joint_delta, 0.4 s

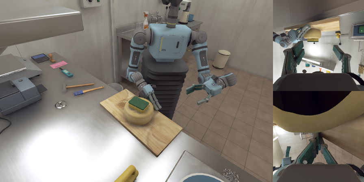R joints -4 9 126 38 -65 64, 429 -120 29, 73 50 -46, -38 -27 -89, 0. L joints 30 12 100 78 -90 133, 460 64 141, 23 -91 -34, 97 25 -1, 90. Torso joints 356. Camera 1026 -330 639, -78 10 -62, 8 100 5

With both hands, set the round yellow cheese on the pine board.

R507628496532516599501 L503496497496498500500
